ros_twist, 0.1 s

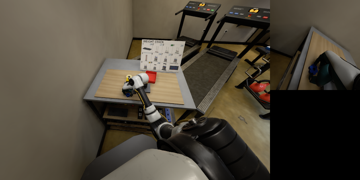R 490 -206 909, 0 0 -100, 74 67 0, 23, tips 15 20 124, 15 73 125, 6 44 74, -10 40 66, -22 39 59. Base. Head -28 49. Camera 64 -40 1506, 57 -31 -76, -47 -88 0

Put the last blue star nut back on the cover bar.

twist: {linear: {x: 0.000, y: 0.000, z: 0.000}, angular: {x: 0.00, y: 0.00, z: 0.00}}
gripper: {position: 0.010}
thumb: {thumb_x: 0.000, thumb_y: 0.028, thumb_z: 0.001}
index: {index_x: 0.010, index_y: -0.040, index_z: 0.001}
middle: {middle_x: 0.000, middle_y: 0.000, middle_z: 0.000}
ring: {ring_x: 0.000, ring_y: 0.000, ring_z: 0.000}
little: {little_x: 0.000, little_y: 0.000, little_z: 0.000}
cmd_vel: {linear: {x: 0.000, y: 0.000}, angular: {z: 0.00}}
head: {pan: 0.00, tilt: 0.00}
